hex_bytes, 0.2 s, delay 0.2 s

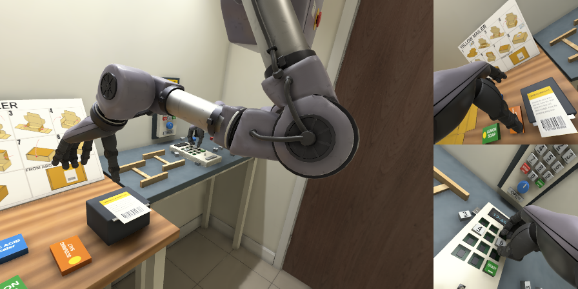R -59 392 1111, 2 100 0, -80 1 61, 24, tips 15 27 125, 22 67 125, 5 66 125, -11 41 63, -27 38 58. L -238 255 471, 0 100 0, 90 0 -44, 96, tips 15 12 123, 26 -105 124, 5 -106 125, -16 -106 122, -40 -102 103. Base. Camera 443, 4 32 94, 99 -13 0

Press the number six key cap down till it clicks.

7F786B825800800800BF3800800800800800800800800800800800800800800800800800800800800800000800800800800800800800800800800800800800800800800800800
